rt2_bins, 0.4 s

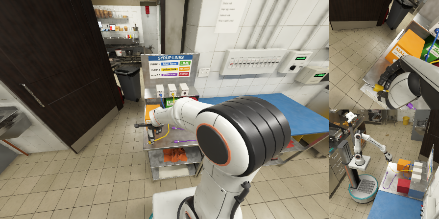R 491 172 127, -28 7 -96, 96 8 -27, 12, tips 21 50 176, 34 84 178, 8 83 177, -14 61 79, -31 59 72. Base. Camera 25 146 795, 76 -10 -64, -14 -99 0

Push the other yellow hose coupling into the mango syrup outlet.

0 133 138 126 123 125 68 255 128 128 128 128 128 128 128 128 128 128 128 128 128 128 128 128 128 128
